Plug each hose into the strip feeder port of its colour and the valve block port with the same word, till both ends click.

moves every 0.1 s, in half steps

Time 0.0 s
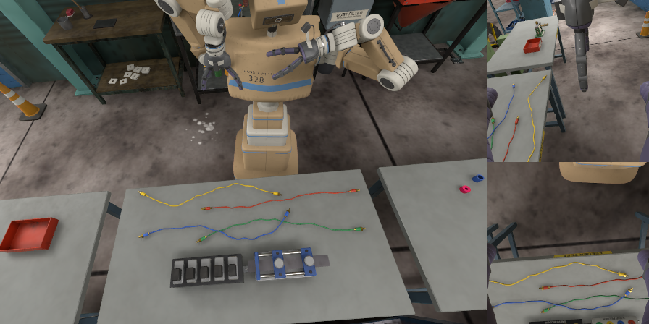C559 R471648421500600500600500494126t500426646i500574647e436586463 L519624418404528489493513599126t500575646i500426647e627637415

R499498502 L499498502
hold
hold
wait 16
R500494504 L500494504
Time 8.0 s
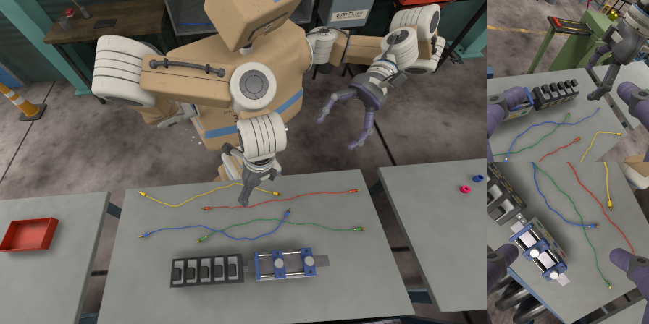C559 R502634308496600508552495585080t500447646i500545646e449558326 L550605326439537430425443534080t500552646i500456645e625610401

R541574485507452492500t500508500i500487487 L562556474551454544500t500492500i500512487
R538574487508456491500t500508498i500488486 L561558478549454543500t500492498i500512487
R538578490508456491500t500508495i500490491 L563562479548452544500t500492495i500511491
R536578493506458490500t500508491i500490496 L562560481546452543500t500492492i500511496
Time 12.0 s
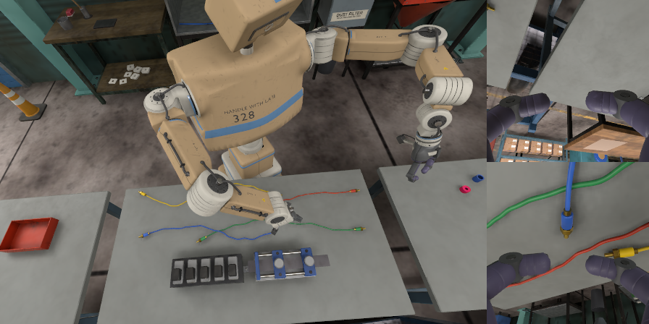C559 R532726321523591534417500556028t500478630i500522631e471626303 L640678334525590464583500557028t500523630i500478631e629609411

R501532505495500504500t500504498i500493497
R504552509493500505500t500503500i500497500e524548526
R505560507493502505500t500504498i500493497
R500554507t500500501i500501501
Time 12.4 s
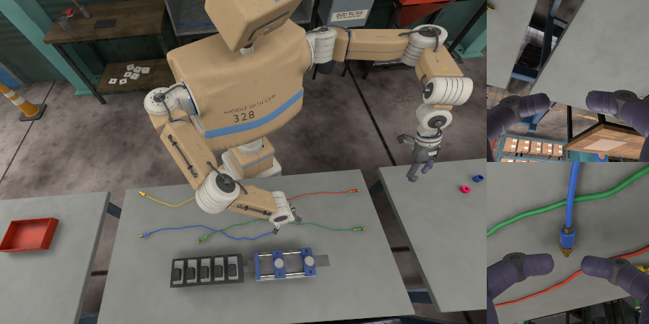C559 R533736322521593531418499557020t500481629i500518629e475634307 L640678334525590464582500557028t500523630i500478631e629609411

R498536503497500501500t500502499i500495498
R497520501t500502501i500497502
R499510502t500504501
Rt500504501i500497502
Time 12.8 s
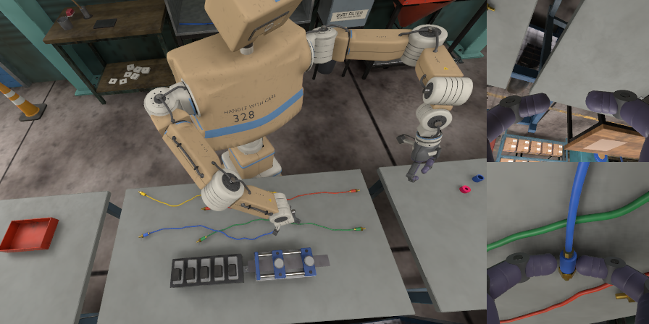C559 R534742323520593530417500557014t500484630i500514630e477638310 L640678334525590464583500556028t500523630i500478631e629609411

Rt500504500i500495500
Rt500499500i500495500
Rt500505496i500490494
Rt500513491i500481486
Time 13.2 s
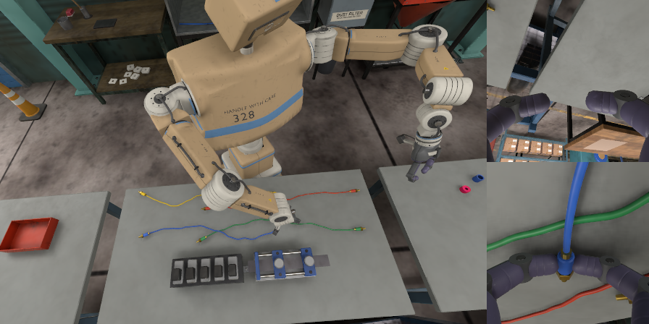C559 R534742323520593530418500557008t500485629i500510630e477639310 L640678334525590464583500556028t500523630i500478631e629609411

R497496501t500518487i500475479
R496482500500502500500t500517489i500476482
R496464500500506500500t500517490i500475482
R493446496498522499500
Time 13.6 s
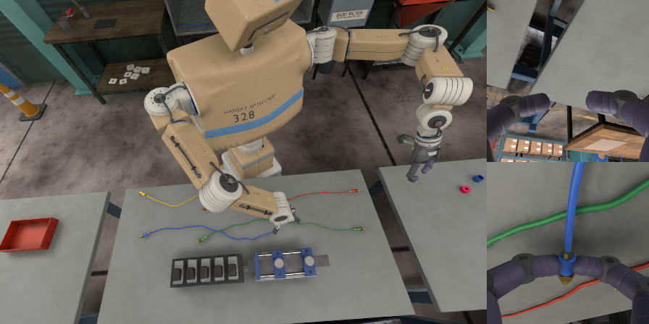C559 R534738322521593529419500559007t500487629i500511630e476636308 L640678334525590464583500556028t500523630i500478631e629609411

R490438489498540499500i500474481
R488442484499556497500
R488456481500566496500
R488470481500572496500
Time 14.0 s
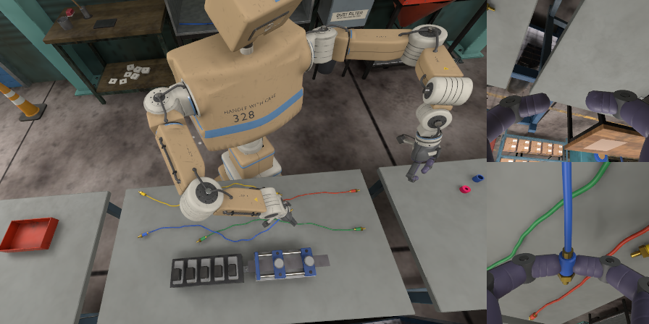C559 R532728319533593517450502586006t500487629i500511630e465631300 L640678334525590464583500556028t500523630i500478631e629609411

R488482481499574497500
R489490480499574497500
R489494480499572497500
R489496480500574496500
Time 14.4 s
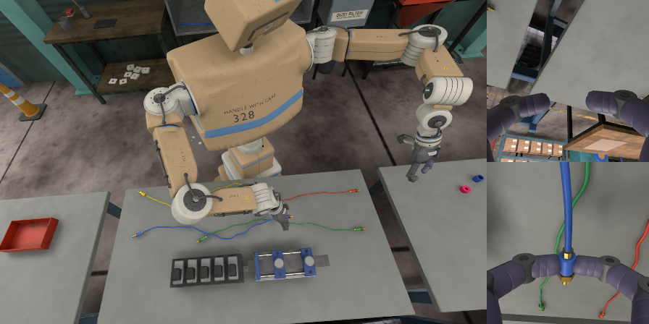C559 R531726314538592498499503600006t500487629i500511630e458634298 L640678334525590464583500556028t500523630i500478631e629609411

R489498480500574496500
R489498480499574497500
R491498481499572497500
R492498479499574497500
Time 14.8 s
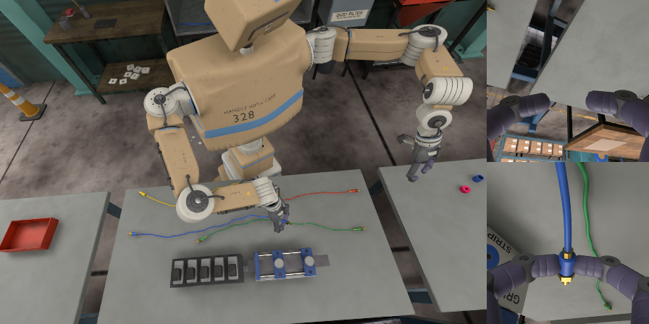C559 R529726309534591479548502588006t500487629i500510630e459639300 L640678334525590464583500556028t500523630i500478631e629609411

R492498479499574497500e541516521
R492498479499574497500e548514526
R492500479499574497500
R492504474499574497500
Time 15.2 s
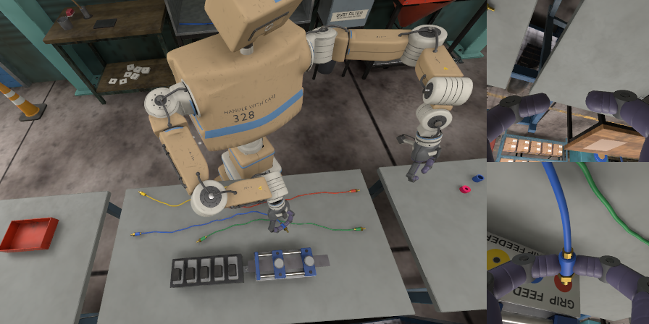C559 R527726304521591464585501552006t500487629i500510630e467642305 L640678334525590464582500557028t500523630i500478631e629609411

R492510470499572497500e552510535
R492522465498564499500e550502534
R496530463498552499500e542506531
R498530468498534499500
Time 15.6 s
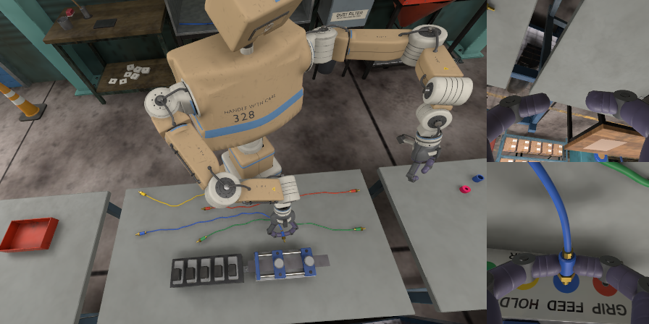C559 R526732296505591458599501513006t500487629i500510630e476644311 L640678334525590464582500557028t500523630i500478631e629609411

R499524478499520497500
R497512489
hold
hold
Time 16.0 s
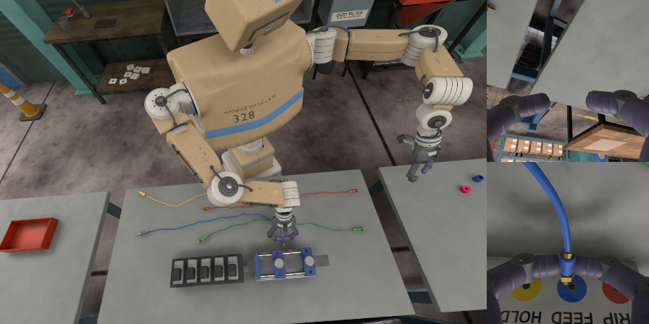C559 R526735294503590458600500507006t500487629i500510630e477646313 L640678334525590464583500556028t500523630i500478631e629609411

hold
R503500495
R507502488
R508502486
R505498491500498500500
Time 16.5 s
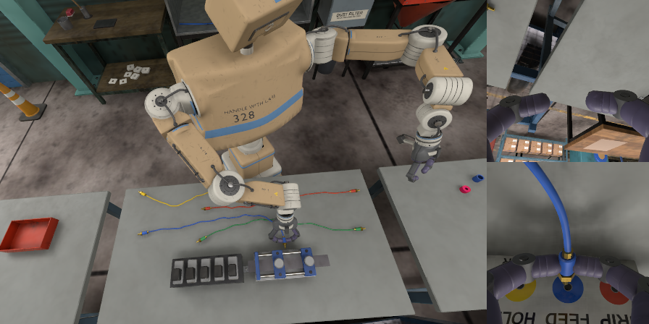C559 R528736292503590458600500507006t500487629i500510630e478646314 L640678334525590464582500557028t500523630i500478631e629609411

R502496497
hold
hold
R497496498
R498496496502502501500
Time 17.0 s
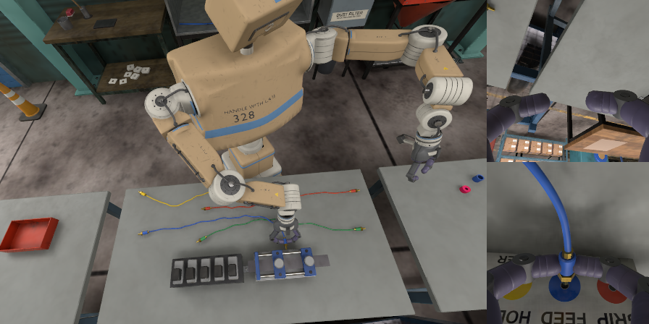C559 R528735291504590458600500508006t500487629i500510630e479646314 L640678334525590464583500556028t500523630i500478631e629609411

R497496494
R498496492
R496496491505500499500
R496494491510500499500
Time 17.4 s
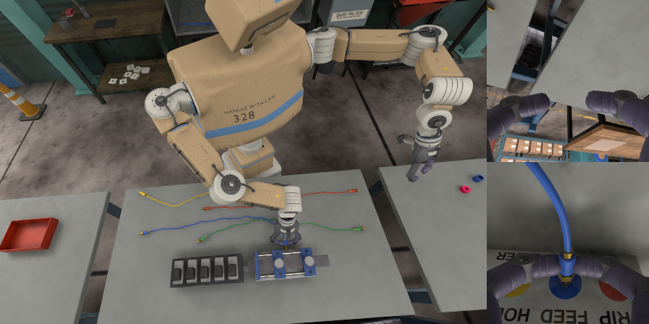C559 R528735289503591459600500508006t500487629i500510630e479645314 L640678334525590464583500557028t500523630i500478631e629609411

R497494489510500499500
R497494489509500501500
R498494487
R497496485
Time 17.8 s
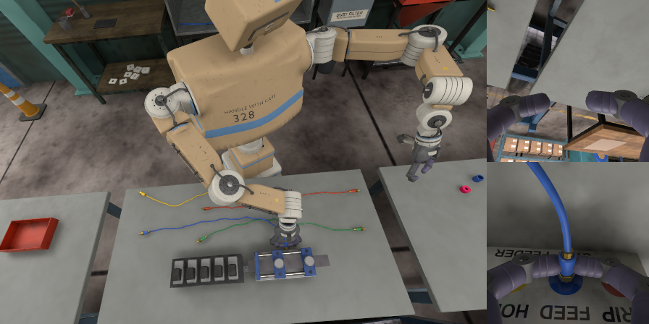C559 R528735288503594465600500508006t500487629i500510630e479644313 L640678334525590464583500557028t500523630i500478631e629609411

R497496485
R497496482
R498496480
R497496477
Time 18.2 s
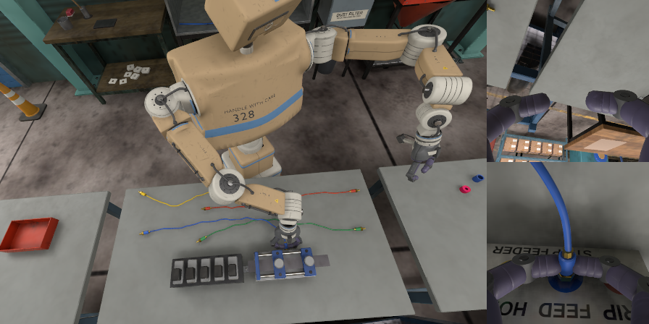C559 R529735286503594466600500508006t500487629i500510630e479644313 L640678334525590464582500557028t500523630i500478631e629609411

hold
hold
hold
R497496494
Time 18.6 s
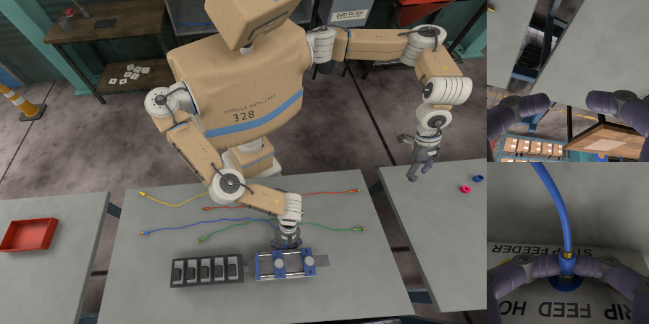C559 R529735286503594466600500508006t500487629i500510630e479644313 L640678334525590464583500557028t500523630i500478631e629609411

R496496500
R496496502
R495496504
hold
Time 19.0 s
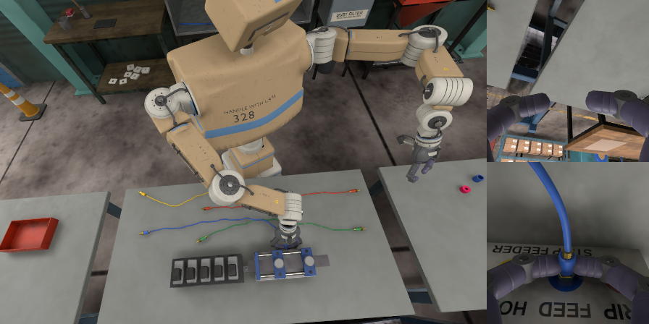C559 R529735286503594465600500508006t500487629i500510630e479644313 L640678333525590464583500556028t500523630i500478631e629609411

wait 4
R495496504
hold
hold
Rt500513492i500479486
R496496502t500505498i500492496
Rt500499500i500501500
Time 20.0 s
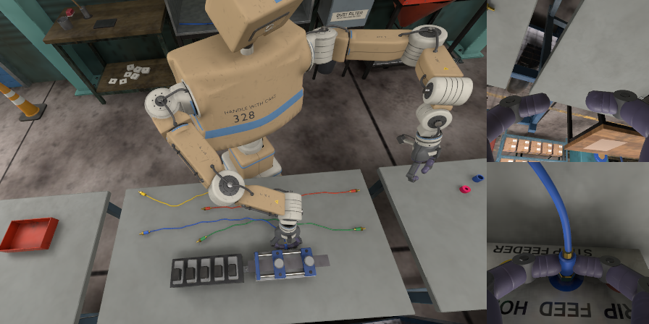C559 R529735286503594465600500508007t500487629i500511630e479644313 L640678334525590464583500556028t500523630i500478631e629609411

R495492504t500497500i500503500
R495480509t500495500i500504500
R495464513500498500500t500498500i500502500
R493446528500488500500t500493500i500508499
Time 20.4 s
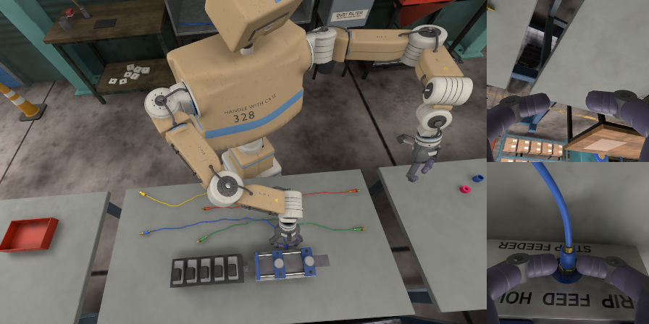C559 R528731288503594465600500508015t500483630i500515631e478642311 L640678334525590464583500556028t500523630i500478631e629609411

R490434545499474497500i500507500e477458468
R485440565498452496500e469444461
R477458579498436499500e467448465
R474476584500428500500i500501500e463470472
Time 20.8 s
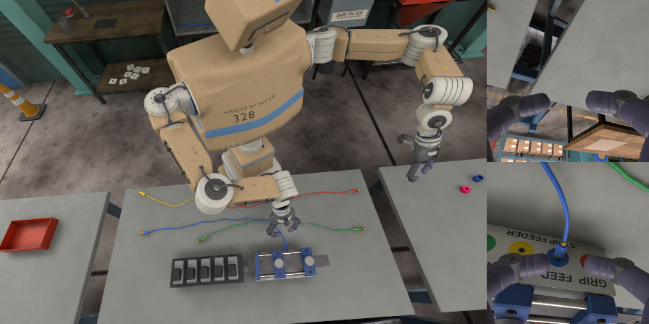C559 R526720300515593466593498538027t500477630i500521631e471633304 L640678334525590464583500556028t500523630i500478631e629609411

R476486576500430500500e463482476
R480492567498436499500
R485492554499446497500e468504488
R489494538501462498500e471510490
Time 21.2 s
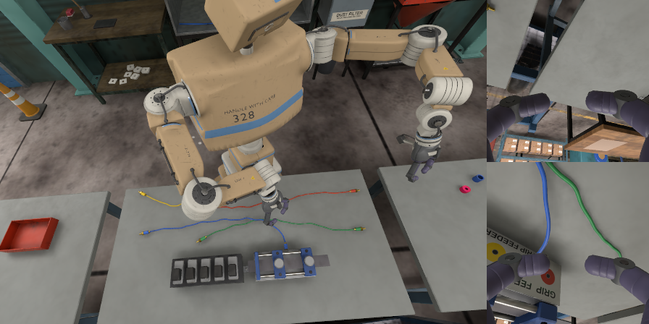C559 R523718313529592475567499574028t500477630i500522631e464631300 L640678334525590464583500556028t500523630i500478631e629609411

R492494525500476500500
R495496513500488500500
hold
hold
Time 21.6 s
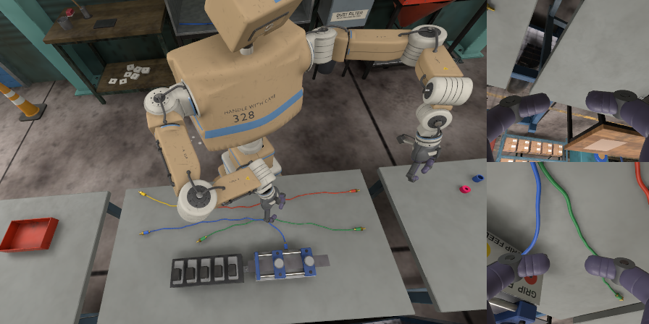C559 R522718316532592479558499581028t500477630i500522631e462632299 L640678334525590464583500556028t500523630i500478631e629609411

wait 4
R498498499
hold
hold
hold
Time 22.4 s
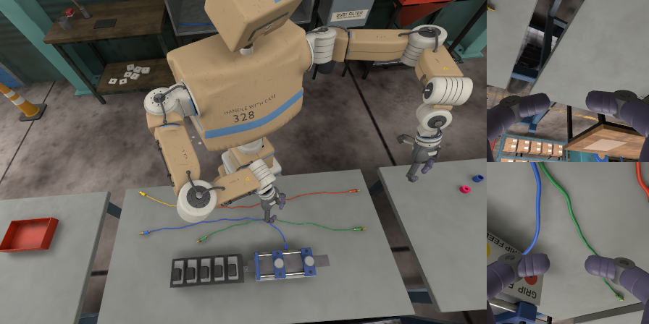C559 R522718316532592479558498581028t500477630i500522631e462632299 L640678334525590464583500556028t500523630i500478631e629609411

B500501497
B501506487
B502513473
B503520459
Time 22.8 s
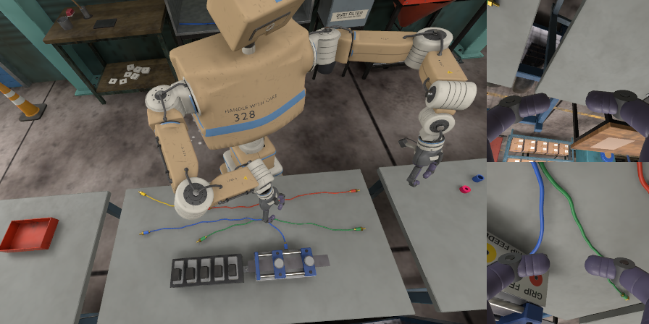C559 R521718316531592477562498578028t500477630i500522631e461632301 L639678327523590463585500552028t500523630i500478631e631609407

L501498503 B504525446
B505530435
R499498502 B505534428
B506536424
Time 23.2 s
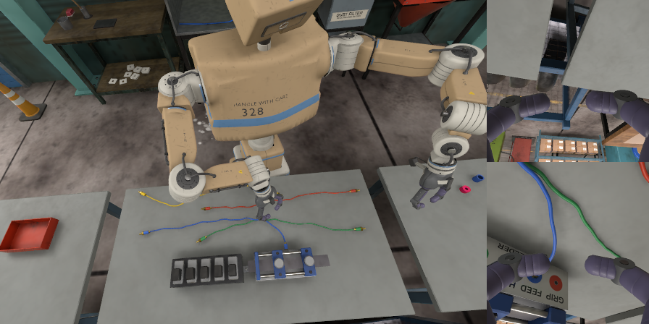C559 R516718316526592472576498565028t500477630i500522631e455632312 L635678306516590459593500535028t500523630i500478631e641609387

B506536422
B507536422
B506535426
B505531434
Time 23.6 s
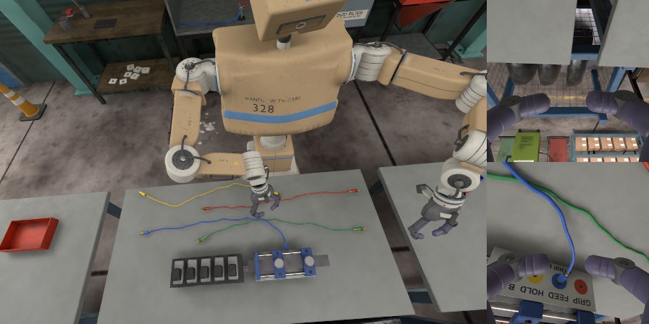C559 R512718317520592467588498547028t500477630i500522631e450632327 L625678282507590457599500515028t500523630i500478631e648609359

B504526445
B503520456
B502514471
B501507485
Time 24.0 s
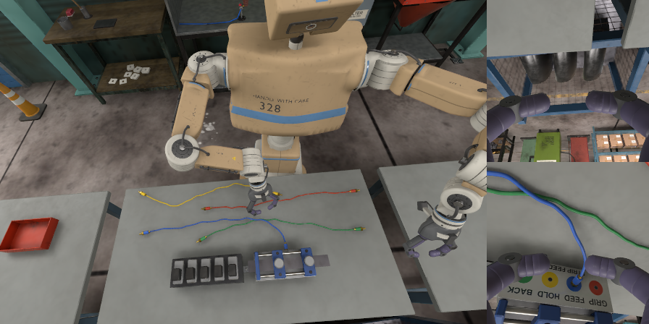C559 R509718319516592465593498537028t500477630i500522631e448632336 L617678271502590456600500504028t500523630i500478631e649609342

hold
hold
hold
hold
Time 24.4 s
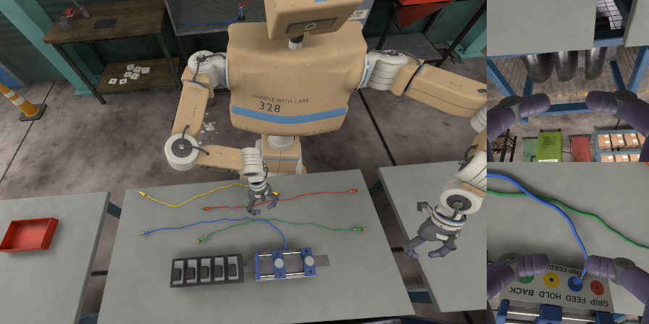C559 R509718319516592465593498537028t500477630i500522631e449632337 L617678270502590456600500503028t500523630i500478631e650609341

R503498511500490500500
R507498523498480499500
R512500539498466499500
R517500550498454499500
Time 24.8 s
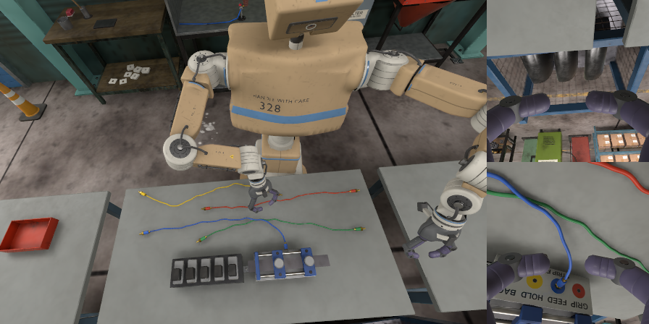C559 R511718324522592467585499552028t500477630i500522631e447632337 L617678270502590456600500503028t500523630i500478631e650609342

R522500561498442499500
R528502572498436499500
R531504581497432498500
R535508583497434498500e501514503
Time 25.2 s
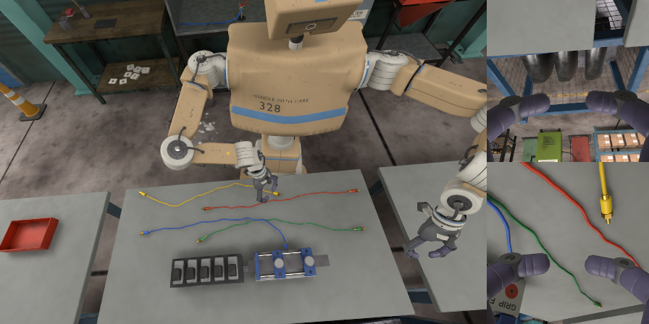C559 R517719339535591478554500584028t500477630i500522631e444635338 L617678270502590456600500503028t500523630i500478631e650609342

R533524566498446499500
R529540545500460500500
R519540523500476500500
R509528508498488499500
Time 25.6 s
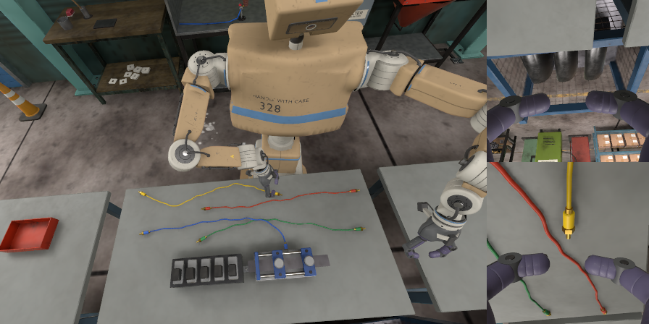C559 R523727347539591487531500595028t500477630i500522631e447640339 L617678270502590456600500503028t500523630i500478631e650609342

R503516502
hold
hold
hold
R500510500501500498500t500502500i500497499
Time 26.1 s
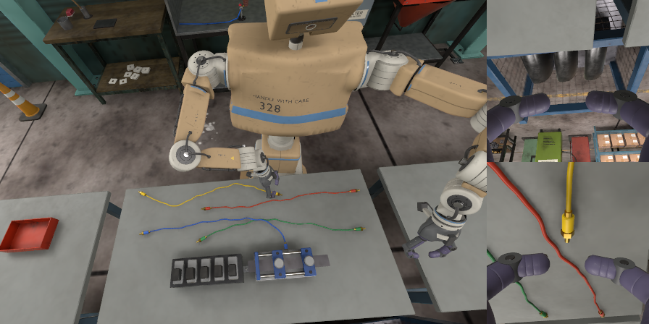C559 R523728347539591487530501595028t500477630i500522631e447642340 L617678270502590456600500503028t500523630i500478631e650609342

R503526499t500506498i500492496
R503546499t500502500i500497499
R503554502t500505498i500492497
R501546503500500500500t500499501i500500501
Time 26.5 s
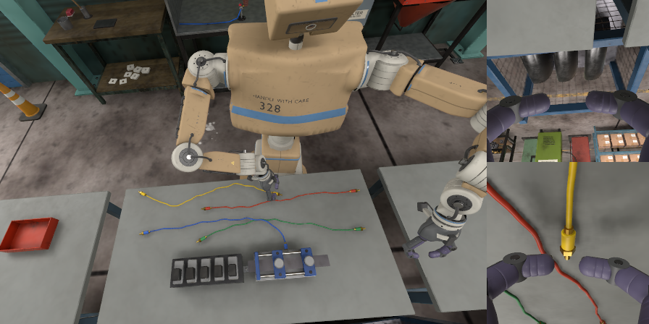C559 R524737346540591488530500595018t500481629i500516628e447648343 L617678270502590456600500503028t500523630i500478631e650609342

R499530502t500503499i500494498
R499518502t500503502i500498503
R499510502t500504501
Rt500504501i500498502
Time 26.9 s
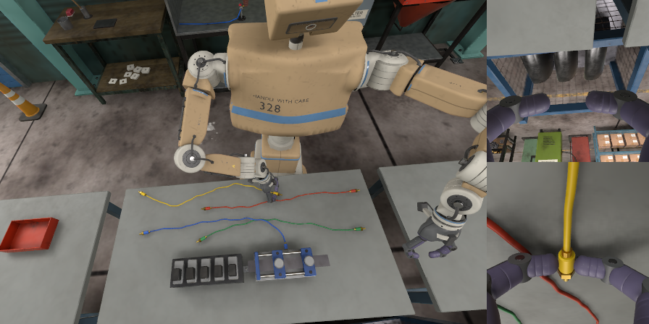C559 R524742346540591488530500595011t500485630i500513630e447652344 L617678270502590456600500503028t500523630i500478631e650609342

Rt500499500
Rt500506497i500489494
Rt500513492i500479486
R499496502t500518488i500474480
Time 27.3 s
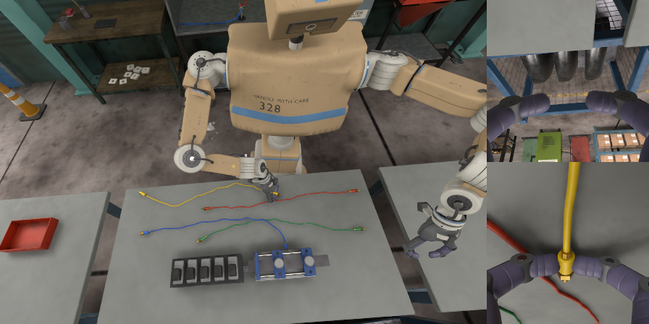C559 R524742346540591488530500595008t500486629i500510630e447652344 L617678270502590456600500503028t500523630i500478631e650609342

R499482502
R498462499501502498500t500518488i500474480e498472487
R495438488501510498500
R494420475502522497500
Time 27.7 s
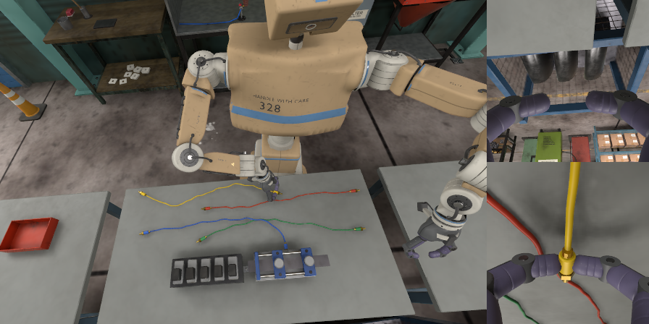C559 R524736345540591487532499595007t500487629i500511630e446647342 L617678270502590456600500503028t500523630i500478631e650609342

R491416453506538494500
R486426429507554492500
R483454409510566492500
R483480402510572492500e500488496
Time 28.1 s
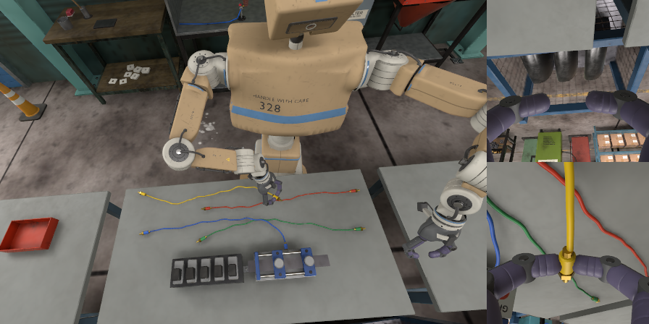C559 R522722331538590478563493577007t500487630i500511630e443639340 L617678270502590456600500503028t500523630i500478631e650609342

R482500399508572491500e508502498
R483510398508574491500e517510498
R483524398508572491500e527524502
R486532401508568491500e537526501
